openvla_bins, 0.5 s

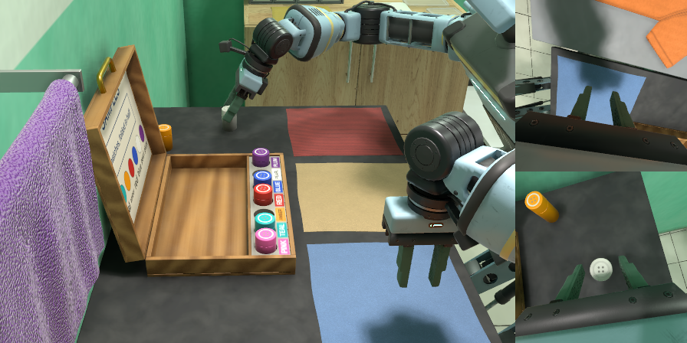R -70 -149 1439, -50 74 45, -2 -53 85, 61. L 224 146 825, 0 85 52, -100 2 -3, 34. Base. Camera 680, 0 -85 -53

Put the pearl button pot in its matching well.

128 128 128 128 128 129 107 128 128 128 128 128 128 78 128 128 128
